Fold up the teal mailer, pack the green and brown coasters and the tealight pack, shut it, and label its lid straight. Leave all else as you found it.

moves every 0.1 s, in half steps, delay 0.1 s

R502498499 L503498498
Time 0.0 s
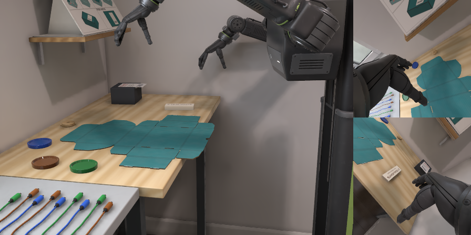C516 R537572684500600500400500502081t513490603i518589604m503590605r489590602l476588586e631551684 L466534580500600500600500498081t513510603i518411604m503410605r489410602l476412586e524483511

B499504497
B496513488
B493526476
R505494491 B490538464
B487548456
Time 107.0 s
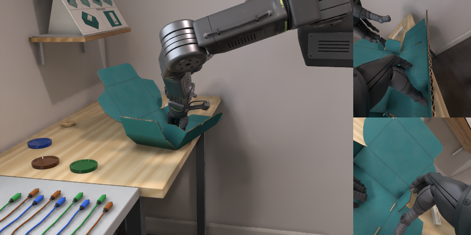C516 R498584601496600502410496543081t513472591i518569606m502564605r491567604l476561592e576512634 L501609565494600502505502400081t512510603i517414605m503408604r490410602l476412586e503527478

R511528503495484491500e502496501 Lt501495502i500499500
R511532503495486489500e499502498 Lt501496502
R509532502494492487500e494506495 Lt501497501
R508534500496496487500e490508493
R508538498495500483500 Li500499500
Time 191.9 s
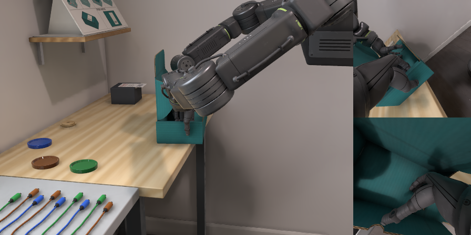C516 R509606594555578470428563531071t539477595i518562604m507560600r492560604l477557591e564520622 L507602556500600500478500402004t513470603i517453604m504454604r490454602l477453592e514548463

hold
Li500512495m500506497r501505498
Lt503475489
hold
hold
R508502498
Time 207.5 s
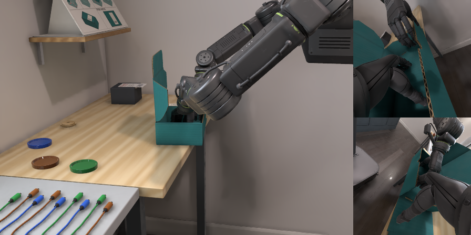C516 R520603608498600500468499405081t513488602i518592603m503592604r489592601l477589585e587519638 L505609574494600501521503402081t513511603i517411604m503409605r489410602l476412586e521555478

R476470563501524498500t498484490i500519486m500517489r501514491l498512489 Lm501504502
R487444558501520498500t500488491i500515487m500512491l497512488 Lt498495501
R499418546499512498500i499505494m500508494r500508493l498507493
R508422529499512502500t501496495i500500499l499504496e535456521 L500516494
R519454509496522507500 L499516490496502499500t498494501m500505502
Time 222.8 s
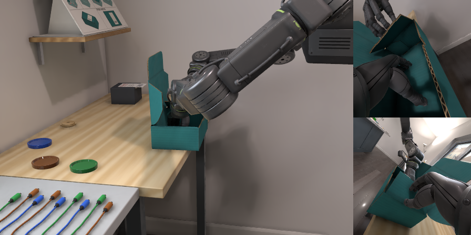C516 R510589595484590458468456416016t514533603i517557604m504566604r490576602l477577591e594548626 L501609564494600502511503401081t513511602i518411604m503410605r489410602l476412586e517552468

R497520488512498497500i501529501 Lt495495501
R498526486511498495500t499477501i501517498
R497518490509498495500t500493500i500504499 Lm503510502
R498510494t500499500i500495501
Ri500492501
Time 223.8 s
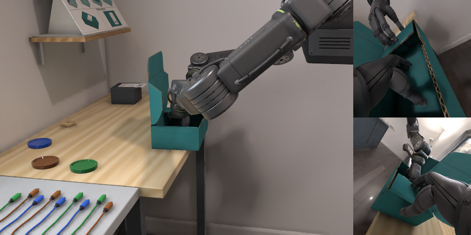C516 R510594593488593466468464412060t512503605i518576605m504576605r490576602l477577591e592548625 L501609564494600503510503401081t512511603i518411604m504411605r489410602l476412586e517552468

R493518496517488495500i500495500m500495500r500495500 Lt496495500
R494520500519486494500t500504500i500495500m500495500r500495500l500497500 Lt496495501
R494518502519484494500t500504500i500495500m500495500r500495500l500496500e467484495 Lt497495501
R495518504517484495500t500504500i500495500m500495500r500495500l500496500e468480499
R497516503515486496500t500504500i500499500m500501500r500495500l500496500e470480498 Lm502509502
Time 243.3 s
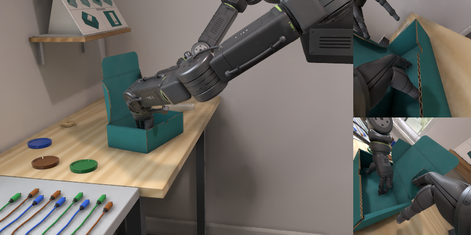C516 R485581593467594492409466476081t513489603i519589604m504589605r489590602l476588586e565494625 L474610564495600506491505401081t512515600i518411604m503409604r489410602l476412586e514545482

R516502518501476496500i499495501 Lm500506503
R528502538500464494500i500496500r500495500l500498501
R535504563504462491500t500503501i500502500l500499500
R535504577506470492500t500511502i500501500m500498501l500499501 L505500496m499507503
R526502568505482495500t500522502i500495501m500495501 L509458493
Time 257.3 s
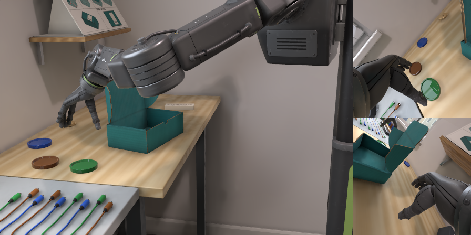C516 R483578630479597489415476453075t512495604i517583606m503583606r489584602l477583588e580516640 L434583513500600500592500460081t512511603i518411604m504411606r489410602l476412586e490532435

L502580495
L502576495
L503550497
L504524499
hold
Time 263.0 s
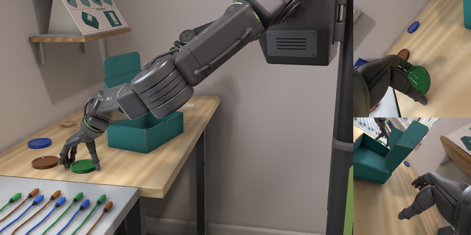C516 R483578630479597489415476453075t512495604i517583606m503583606r489584602l477583588e580516640 L433609511500600500592500460075t513508604i518418606m504422605r490423602l476417588e493542440

Lt500485503i500506501m500509500r500503500l500504502
Lm500509499
hold
hold
L502454499e491476488
L502410499
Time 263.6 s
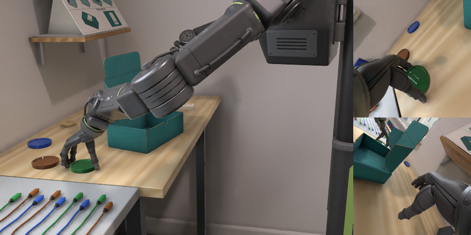C516 R483578630479597489415476453075t512495604i517583606m503583606r489584602l477583588e580516640 L433609511500600500592500460072t512506605i518420607m504422605r490425602l476423591e493542440

L507378502
L522378507500504500500
L552402521500512500500
L583434536500522500500
L605464545500528500500
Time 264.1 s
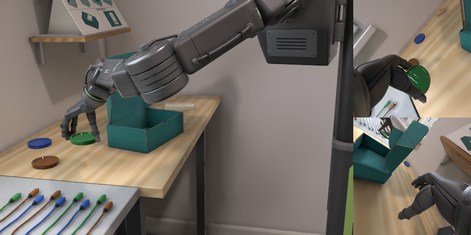C516 R483578630479597489415476453075t512495604i517583606m503583606r489584602l477583588e580516640 L436588512500600500591500458072t513506605i518420607m504422605r490425602l476423591e491533434

L616480550499530498500
L616490556501528497500e498510511
L611492566501524497500e492518531
L598496582501512497500e485534559
L584498597500500500500e483548589
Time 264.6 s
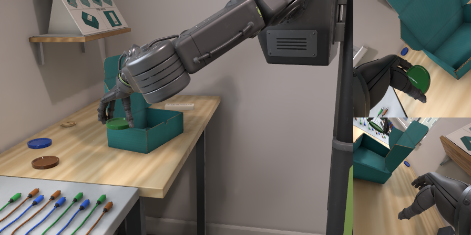C516 R483578630479597489415476453075t512495604i517583606m503583606r489584602l477583588e580516640 L458583522500600500581500441072t513506605i518420607m504422605r490425602l476423591e491534435

L570500606500492500500e476542611
L566502612500488500500t499487502e468518624
L563502616501488497500e451474637
L560500614502488499500e443428648
L553502613500486500500e453410657
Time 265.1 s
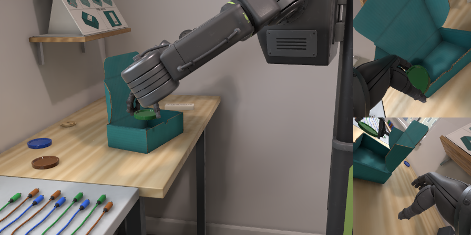C516 R483578630479597489415476453075t512495604i517583606m503583606r489584602l477583588e580516640 L477583548500600500583500444072t512505605i518420607m504422605r490425602l476423591e485540459

L544504612501486502500e476416657
L517514611500490500500e497432644
L488520602e511452619
L478514569e512476570
Le507490531
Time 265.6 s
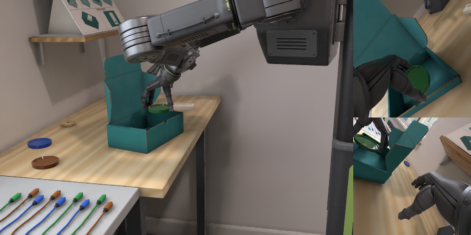C516 R483578630479597489415476453075t512495604i517583606m503583606r489584602l477583588e580516640 L483586574500600499587500451072t512505605i518420607m504422605r490425602l476423591e480523492

hold
hold
hold
L497534503
L492570507
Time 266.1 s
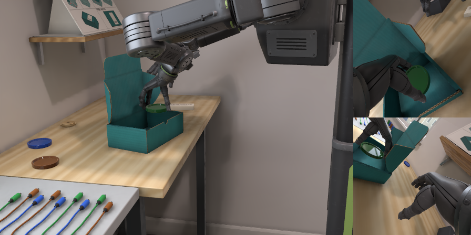C516 R483578630479597489415476453075t512495604i517583606m503583606r489584602l477583588e580516640 L482587578500600500587500451072t512505605i518420607m504422605r490425602l476423591e481522496

L494588506
L496580501e522544513
L499560498e517530511
L501542497
L503530497501500502500
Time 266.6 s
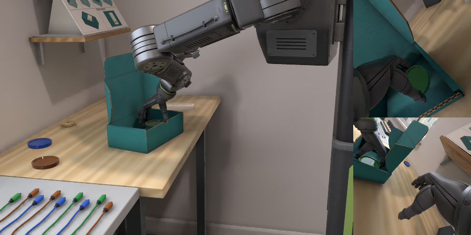C516 R483578630479597489415476453075t512495604i517583606m503583606r489584602l477583588e580516640 L480602579501600500587499451072t512505605i518420607m503422605r490425602l476423591e485531498

L501524497
L501516497
hold
hold
hold
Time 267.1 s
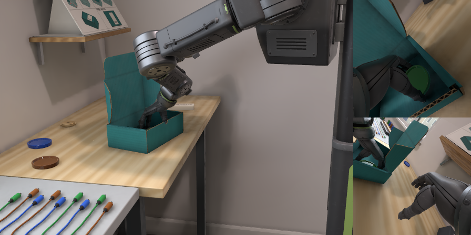C516 R483578630479597489415476453075t512495604i517583606m503583606r489584602l477583588e580516640 L480608579500600500587500451072t512505605i518420607m504422605r490425602l476423591e486534499

hold
L501498497
hold
L501498496
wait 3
Lt500491501i499504500m501507500
Lt500497501i500501500m500502500
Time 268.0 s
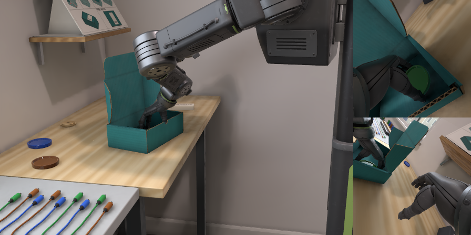C516 R483578630479597489415476453075t512495604i517583606m503583606r489584602l477583588e580516640 L480608579500600500587500451072t512505605i518420607m504422605r490425602l476423591e486534499

Lt500501500i500499500m500499500r500499500l500499500
Lt500501500i500498500m500498500r500498500
Lt500501500i500498500m500498500r500497500l500498499
Lt500501500i500498500m500498500r500497500l500497499
Lt500503499i500497499m500497500r500496500l500496498
Lt500502499m500497500
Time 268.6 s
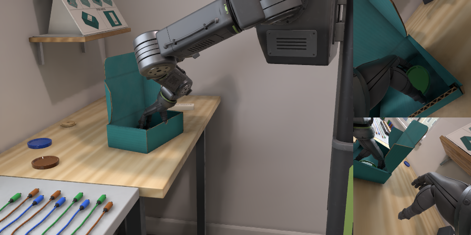C516 R483578630479597489415476453075t512495604i517583606m503583606r489584602l477583588e580516640 L480608579500600500587500451077t512508604i518418606m504420605r490422603l477423591e486534499

Lt500501500i500497499m500493500r500492500l500493497
Li500497499r500492500
Lr500493500
Li500498499l499495498
hold
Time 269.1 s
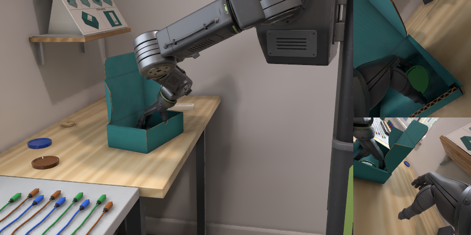C516 R483578630479597489415476453075t512495604i517583606m503583606r489584602l477583588e580516640 L480608579500600500587500451081t512510603i518413605m504412605r490412603l477416588e486534499

Li500499500
Li500499500
hold
hold
hold
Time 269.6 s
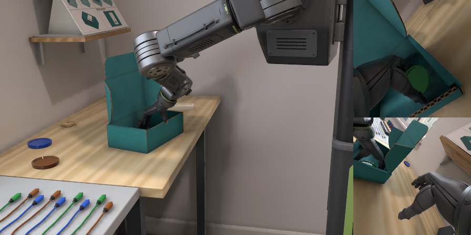C516 R483578630479597489415476453075t512495604i517583606m503583606r489584602l477583588e580516640 L480608579500600500587500451081t512510603i518413605m504412605r489411603l476413586e486534499

R506498504499514498500 L501462496t500506497i500493496m500493497r500494497l500495497
R509500514499530496500 L502426493t500509495i500488494m500490495r500491495l500493495
R513500519498540494500 L508404482i500490494r500491495e471448479
R514502521496544495500 L519408470t500505497r500495497l500496497e470442475
R513502519497544497500 L523420451e469444462
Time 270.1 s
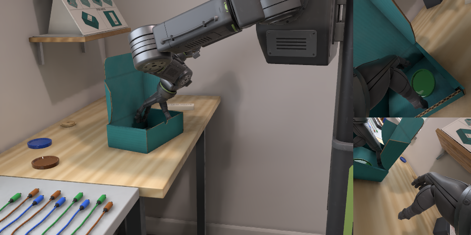C516 R484579633480598491409478466075t512495604i517583606m503583606r489584602l477583588e582513641 L480598578500600500587500451081t512517600i518405602m504403601r489403598l476407582e483529497

R511502517499542496500 L520434438499502498500i500498499e471452449
R510500516499538496500e469426496 L508454427499504498500e475460441
R512500509496532495500e485460499 L496470425499506498500
R513500512496534495500 L484480421497508499500
R513502519496540495500 L471486415498508501500
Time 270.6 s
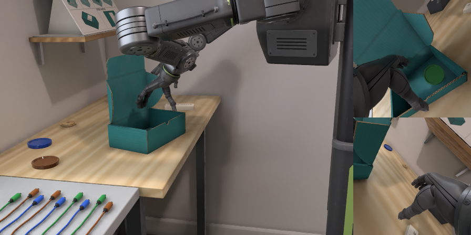C516 R487580637480598495402480496075t512495604i517583606m503583606r489584602l477583588e580501641 L483585565500600501586500449081t512519599i518402599m504402600r489401597l476404580e477518485

R511500526499544496500 L462492407498510501500
R511500526499544496500 L457494403500510500500e498474394
R511500524499544496500 L454496402499510498500
R512502521499544496500 L454496402499510498500
R512502521499544496500 L449496406500510500500
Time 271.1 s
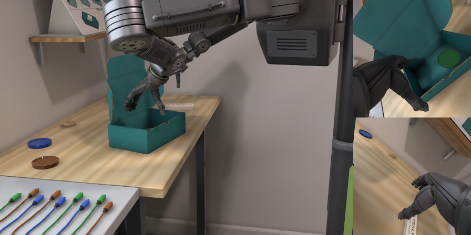C516 R489580642483599498405485527075t512495604i517583606m503583606r489584602l477583588e587508642 L475583546500600500582500443081t512519599i518402599m504402600r489401597l476404580e475513462

R512502521499544496500 L444496414500508500500
R512502521496544495500 L433498426e520476427
R512502521496542495500 L421498441500498500500e515476452
R510502522498542494500 L412498455500494500500
R512504521498542494500 L403500471500490500500
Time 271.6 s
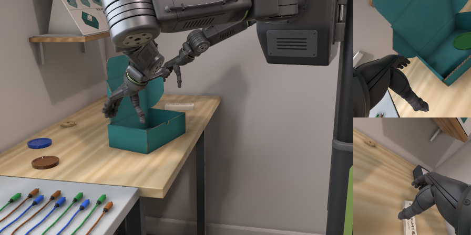C516 R492581647486599500419489558075t512495604i517583606m503583606r489584602l477583588e587511642 L461582528500600500579500439081t512519599i518402599m504402600r489401597l476404580e480509443

R512502521498542494500 L398502484500488500500
R512502521498542494500 L397502491500486500500
R512502521498542494500 L398500494499486503500
R512502521498544494500 L398500494499486503500e485498541
R513502523496544495500 L396502495501486502500e485496548
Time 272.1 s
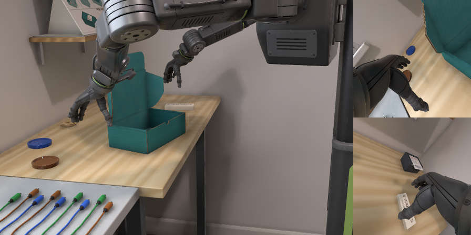C516 R494582653491600502442493581075t512495604i517583606m503583606r489584602l477583588e583513641 L438583523501600500584499446081t512519599i518402599m504402600r489401597l476404580e479507445

R512502521496542495500 L396502495501486502500
R513502523498542494500 L401506495501486502500
R514504521498542494500 L407514495501486502500
R513502523498542494500e465502491 L418528496501488502500
R512502521498542494500e462500490 L433546497499490503500
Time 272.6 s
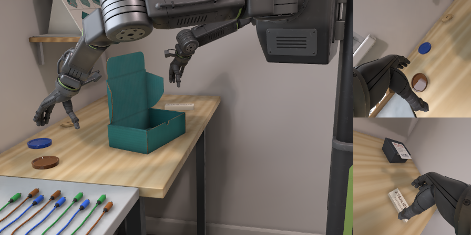C516 R497583658496600501472497596075t512495604i517583606m503583606r489584602l477583588e578514639 L415585522501600500589499455081t512519599i518402599m504402600r489401597l476404580e476508456

R512502521498542494500e460492489 L454562497
R512500521498542494500e459488487 L476574498
R511500517499536496500e462488488 L494568500
R508498510499522498500 L502544499
L504518501
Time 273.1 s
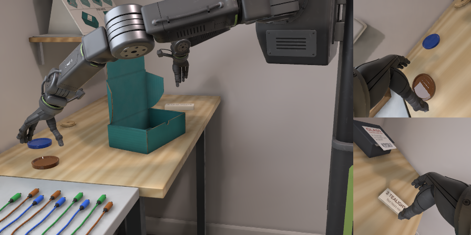C516 R499584663500600500504500600075t512495604i517583606m503583606r489584602l477583588e570512637 L405598522501600500591499459081t512519599i518402599m504402600r489401597l476404580e476519468

L504504501
hold
hold
L501510491
L499522485
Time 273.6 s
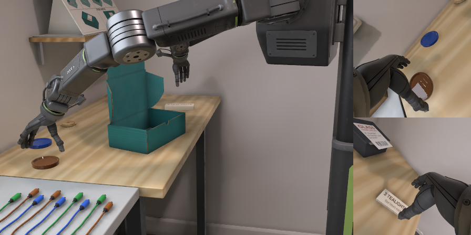C516 R500584664500600500508500600075t512495604i517583606m503583606r489584602l477583588e569512637 L405601522500600500591500459081t512519599i518402599m504402600r489401597l476404580e476521469

L500530483
L502530487
L502530493
L504528499
L504518499
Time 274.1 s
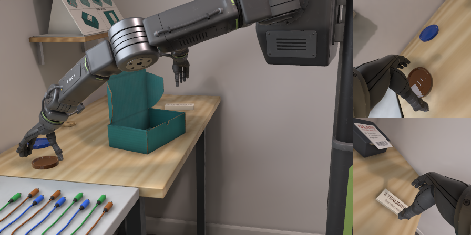C516 R500584664500600500508500600075t512495604i517583606m503583606r489584602l477583588e569512637 L404607519500600500591500459081t512519599i518402599m504402600r489401597l476404580e478525470

hold
L504500499
hold
hold
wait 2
L506496500
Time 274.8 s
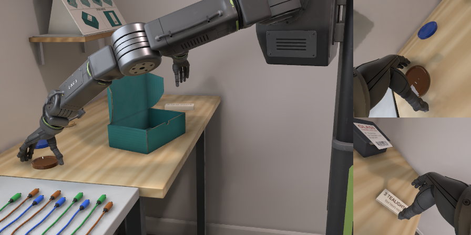C516 R500584664500600500508500600075t512495604i517583606m503583606r489584602l477583588e569512637 L404609519500600500591500459081t512519599i518402599m504402600r489401597l476404580e478528472

hold
hold
hold
Lt500498501i500504502m500503502r500503502l500502501
Lt500496503i500506504m500505503r500505503l500504503
Lr500505503l500504503
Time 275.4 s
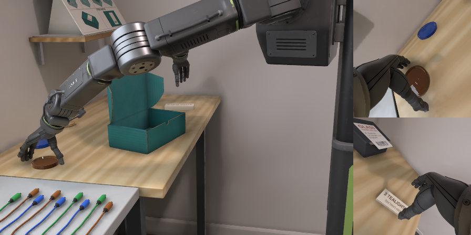C516 R500584664500600500508500600075t512495604i517583606m503583606r489584602l477583588e569512637 L404609520500600500591500459081t512519599i518403600m504402601r489402598l476405581e478527472

Lt500497502i500507503m500505503r500505503l500505504
Lt500494503i500508503m500505503r500505502l500505503
Lt500493503m500505502r500505502l500505503
Li500502501m500506501r500505501
Lt500495502i500505501m500505500r500506500l500501501
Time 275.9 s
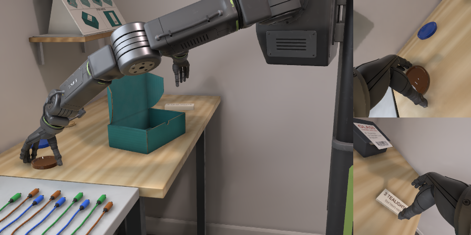C516 R500584664500600500508500600075t512495604i517583606m503583606r489584602l477583588e569512637 L404609520500600500591500459081t512511603i518413605m504410605r490410602l476413586e478527472

Lt500496501i500504500m500504500
Lt500495501i500504500m500504500r500504500
Lt500501500i500503500m500504500r500505500l500502501
Li500504500m500504500r500505500l500503502
Li500499500m500504500r500505500
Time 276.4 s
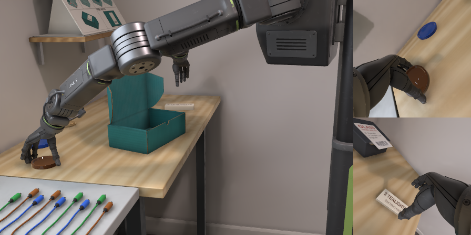C516 R500584664500600500508500600075t512495604i517583606m503583606r489584602l477583588e569512637 L404609520500600500591500459076t512507604i517419606m504418605r490418602l476414587e478527472

Lm500505500r500505500l500501500
Li500498500m500505500r500505500l500504502
Lt500496501i500501500m499500500r500502500l500506503
Lt500488503i500505501m500501500
Lt500482503i500508501m500502500
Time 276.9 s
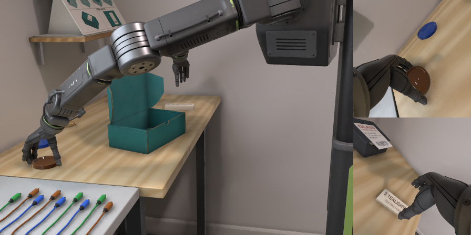C516 R500584664500600500508500600075t512495604i517583606m503583606r489584602l477583588e569512637 L404609520500600500591500459076t513509604i518418606m504422606r490425602l477420590e478527472

Lt500483503i500508501m500506500
Lm500507499
Li500508501r500501500
hold
hold
L504454499e489462483
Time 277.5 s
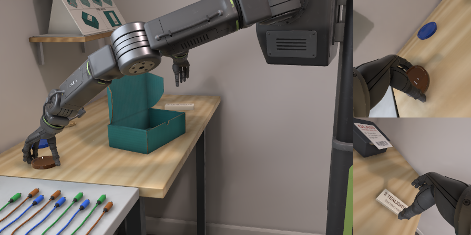C516 R500584664500600500508500600075t512495604i517583606m503583606r489584602l477583588e569512637 L404609520500600500591500459071t513504605i518421606m503421605r490424602l477423591e478527472

L504408499e482430462
L512374498
L530374500
L563402503502506499500
L596436508502512499500
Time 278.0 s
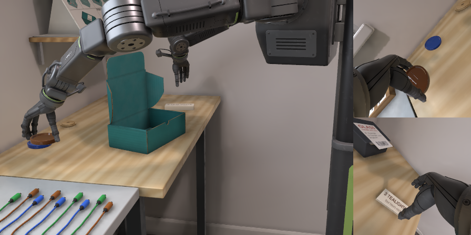C516 R500584664500600500508500600075t512495604i517583606m503583606r489584602l477583588e569511637 L407589520499600500591500459071t513504605i518420606m503420605r490424602l477423591e475513462

L620468510499516498500e514466431
L631484510499518498500e515482441
L633492509499518498500t499486502i499508501m501507500e515490448
L636494511501518497500e514496457
L636496511501518497500
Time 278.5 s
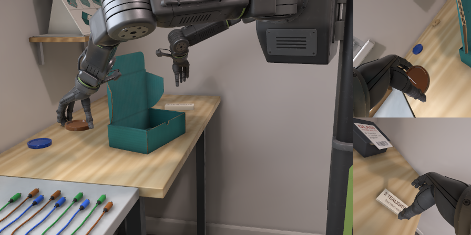C516 R500584664500600500508500600075t512495604i517583606m503583606r489584602l477583588e569511637 L433583522499600500585501448071t513504605i518421606m503420605r490424602l477423591e478506447

L634494513501516497500
L633496520499516498500
L627498535499514498500
L610500562499502498500e480514556
L589504587499488498500e471522596
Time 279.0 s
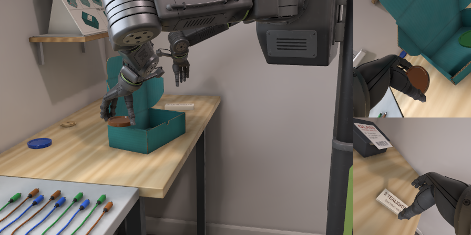C516 R500584664500600500508500600075t512495604i517583606m503583606r489584602l477583588e569512637 L462582527499600500579501439071t512504605i518421606m504421605r490424602l477423591e480508442

L568506607499478498500e470528630
L551510618499476498500e479534637
L517516619502484499500e491528633
L490522608502492499500
L482518573
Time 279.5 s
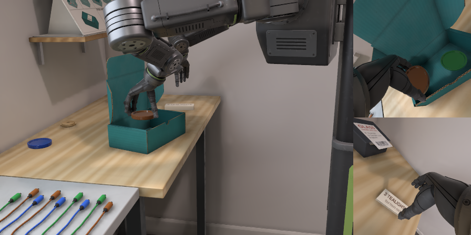C516 R500584664500600500508500600075t512495604i517583606m503583606r489584602l477583588e569511637 L473584549500600499586499450071t512504605i518421606m504421605r490424602l477423591e475514468

hold
L496500506
Lt501487502
L499498496501500502500
hold
